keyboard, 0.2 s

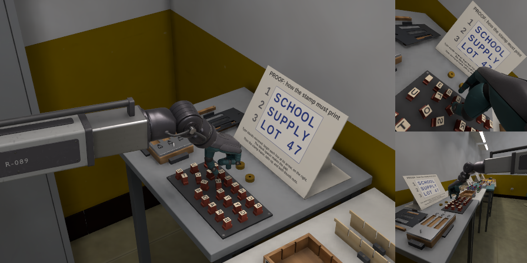R 31 902 1158, -1 100 0, 85 1 52, 9, tips 15 28 122, 15 67 123, 6 37 87, -9 32 78, -18 32 71. Base. Camera 963, -2 56 83, 100 4 0

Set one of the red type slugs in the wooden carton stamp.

> a2 f7 w14 x1
